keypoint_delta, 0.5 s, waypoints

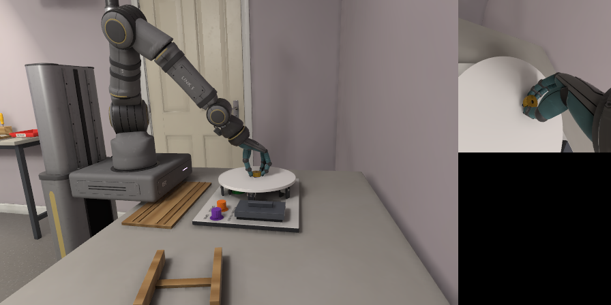R 70 249 817, 0 100 0, 97 0 26, 20, tips 12 23 104, 21 55 105, 6 56 105. Base. Camera 319, -1 22 98, 100 5 0

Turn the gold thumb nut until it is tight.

R500500500515499514486499484t506526490i497486495m499485494 B500500500
